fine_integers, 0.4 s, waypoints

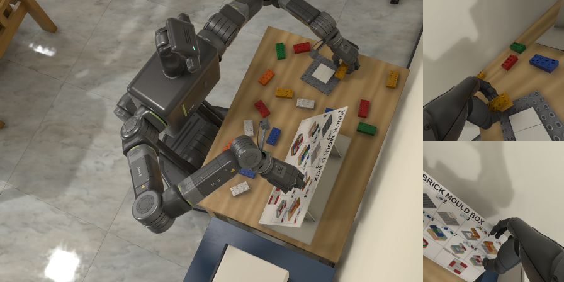R 510 -81 312, 0 0 -100, 97 26 0, 54, tips 15 12 124, 23 81 125, 6 81 125, -10 40 66, -22 39 59. L 407 451 54, 0 0 -100, -100 -9 0, 25, tips 15 -26 124, 24 -66 125, 6 -67 125, -10 -42 56, -22 -42 51. Base. Camera 752 -407 1801, -31 19 -93, 79 59 -15
51036,-8144,31184,19127,24893,-18,5437,1484,1197,12429,2348,8133,12509,582,8133,12530,-983,4019,6600,-2164,3935,5937,40747,45092,5363,-23227,21145,-49,2536,1509,-2616,12393,2379,-6644,12512,596,-6661,12497,-1011,-4221,5632,-2187,-4194,5110,0,0,0

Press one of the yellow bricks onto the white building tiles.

51037,-8126,31207,19123,24883,-28,5412,1529,1180,12419,2354,8150,12510,606,8101,12503,-987,4021,6583,-2168,3952,5931,39910,44725,4202,-21935,22533,-63,1063,1906,-5982,11003,2134,-4910,11925,527,-4984,11814,-1046,-4195,5668,-2144,-4181,5103,-6,17,3
